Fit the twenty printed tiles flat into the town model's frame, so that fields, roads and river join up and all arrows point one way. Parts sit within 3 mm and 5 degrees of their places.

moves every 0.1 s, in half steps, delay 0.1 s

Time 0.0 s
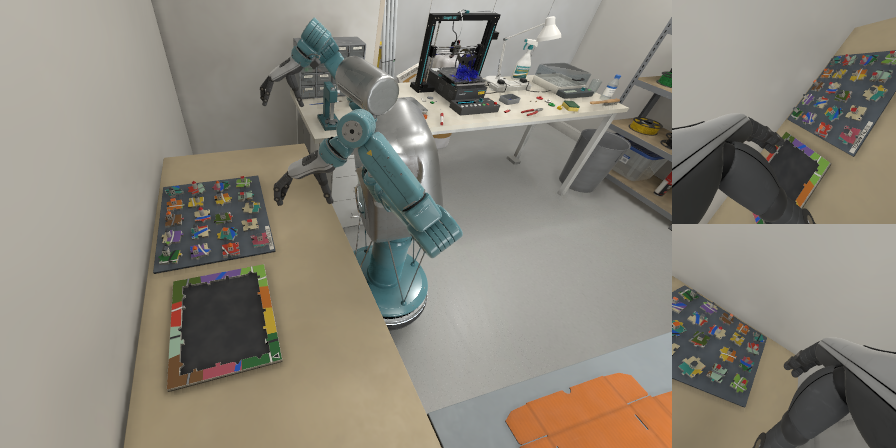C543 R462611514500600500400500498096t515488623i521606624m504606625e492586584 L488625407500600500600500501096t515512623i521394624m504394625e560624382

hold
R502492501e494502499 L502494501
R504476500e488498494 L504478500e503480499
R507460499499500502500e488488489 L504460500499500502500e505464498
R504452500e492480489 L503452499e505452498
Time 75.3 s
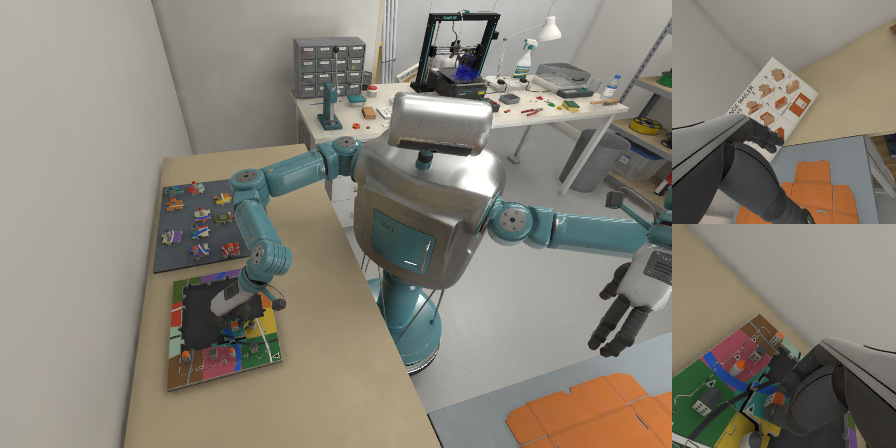C543 R448683356499600500404499472004t515533624i516558626m507545565e448639433 L613612323500600500558500581096t515512623i521394624m504394625e677611366

hold
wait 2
R498504499
R498508499
R500512500
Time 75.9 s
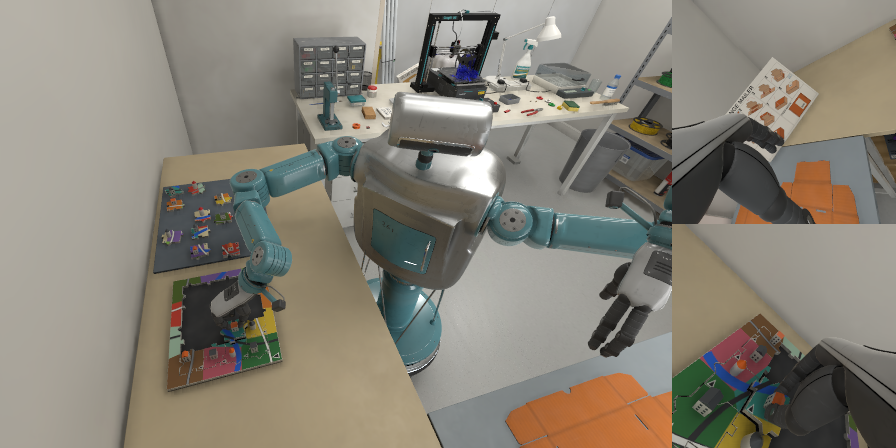C543 R447683356499600500404499472004t515533624i516558626m507545565e448639433 L613612323500600500558500581096t515512623i521394624m504394625e677611366

R503512499
R501512498
R500510500501502498500
R500506500
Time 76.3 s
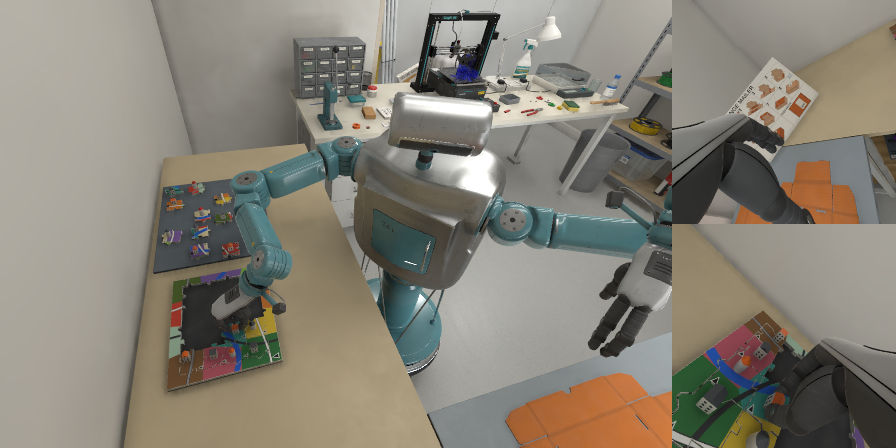C543 R448686356499600500404499472004t515533624i516558626m507545565e449641432 L613612323500600500558500581096t515512623i521394624m504394625e677611366

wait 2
Rt500503499i500497499
Rt501500500i500499500
Rt500499500i500501500
Rt500498500i500502500
Rt500498500i500502500
R500496500t500497500i499503500
R500474500t500496500i499506500m500499503e497482501
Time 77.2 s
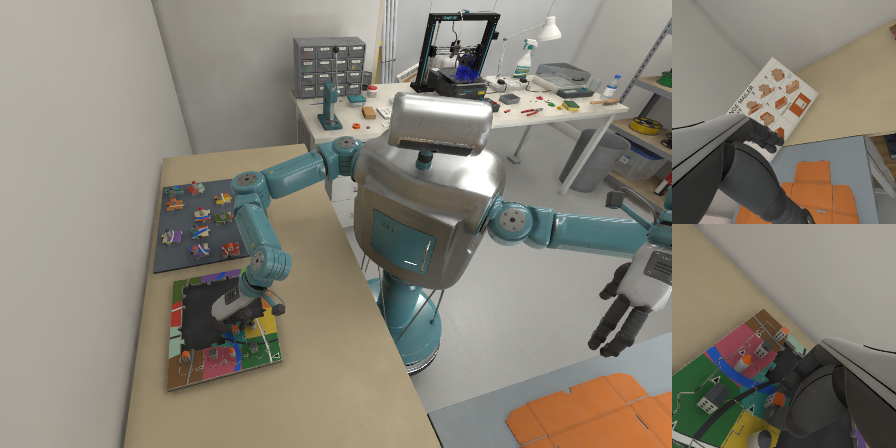C543 R448686356499600501404500473007t515530624i516560626m507545565e449641432 L613612323500600500558500581096t515512623i521394624m504394625e677611366

R498450504t500498500m500498504e495470504
R484434523500496500500m500500503e485466526
R468434549500494500500m500500502e472468551
R448454579500492500500m500500502e461480586
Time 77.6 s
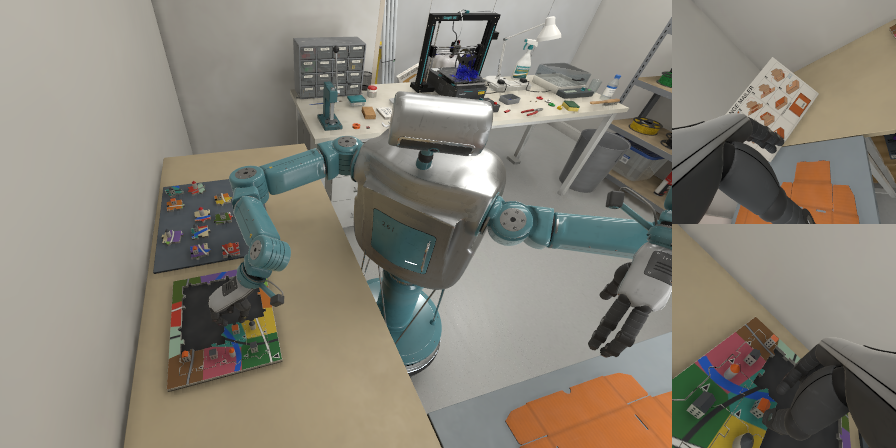C543 R447677358499600501404499472012t515527624i515566626m507543568e447636434 L614612323500600500558500581096t515512623i521394624m504394625e678611366

R435478597500488500500e460492614
R429492608500488500500m500500502e468498629
R429498609500490500500m499500502e480500631
R429500609501490498500m499500502e493496633
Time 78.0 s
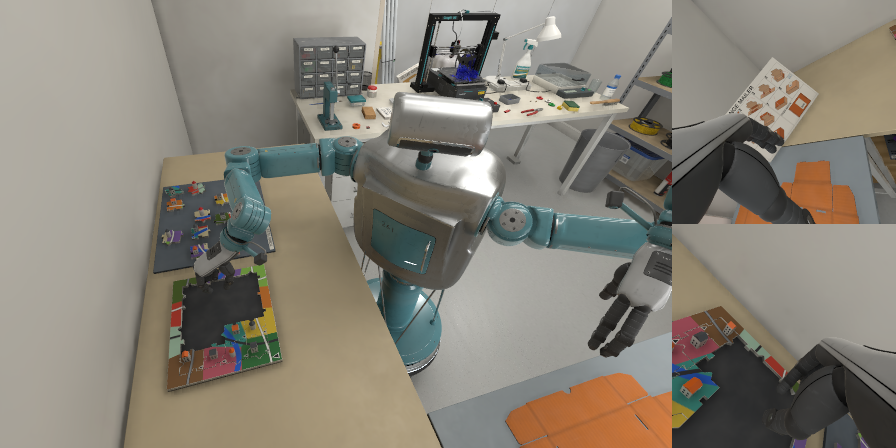C543 R434670377499600500406499465013t515527624i515567626m507543570e440633457 L613612323500600500558500581096t515512623i521394624m504394625e677611366

R429500609501490498500m500500502
R429500609500490500500m500500502
R429500609500490500500m500500502
R429500608500490500500m500501502
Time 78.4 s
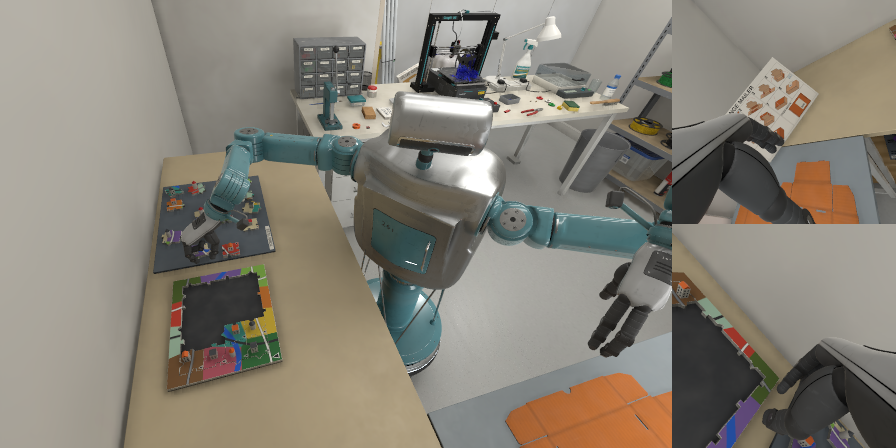C543 R419670401499600500409499457012t515527624i515567626m506543573e440632485 L613612323500600500558500581096t515512623i521394624m504394625e677611366

R429500608500490500500
R429500609501490498500
R429500609500490500500
R429500609500490500500
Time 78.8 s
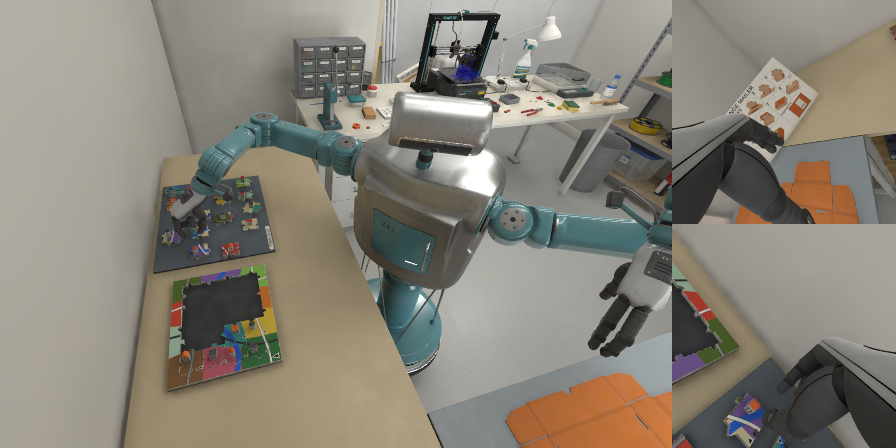C543 R404670424500600500413500451013t515527624i515567626m506544574e448630506 L613612323500600500558500581096t515512623i521394624m504394625e677611366

R429500609502490501500
R429500609502490501500e527498536
R429502608502490501500e518502522
R429500608500488500500e510500512
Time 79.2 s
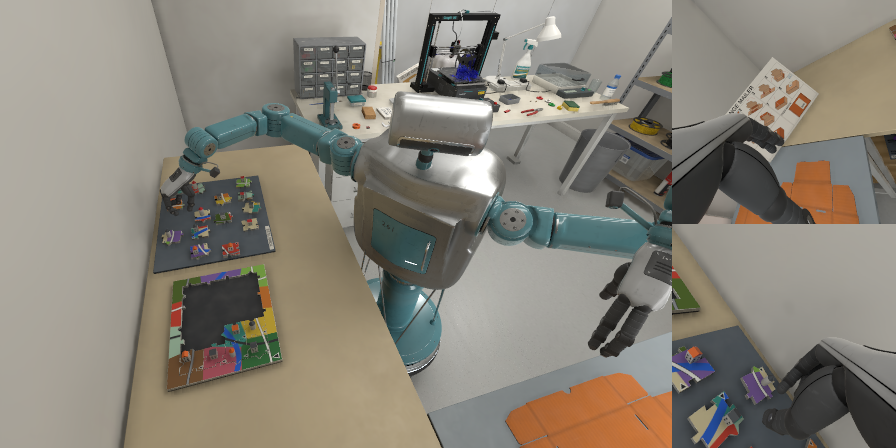C543 R389670448500600500417500444013t515527624i515567626m506544574e456628517 L613612323500600500558500581096t515512623i521394624m504394625e677611366

R430500610500488500500e501502503
R431500609502490501500
R432502602502490501500
R438504592502492501500
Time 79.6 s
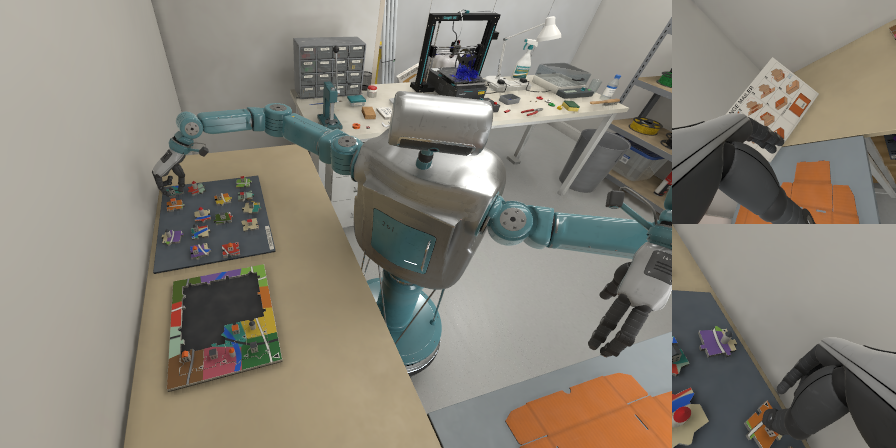C543 R374670471500600499422500438013t515527624i515567626m506544574e456629517 L614612323500600500558500581096t515512623i521394624m504394625e678611366

R449508577502492501500
R464512558502494501500
R476514539502496501500
R487510520
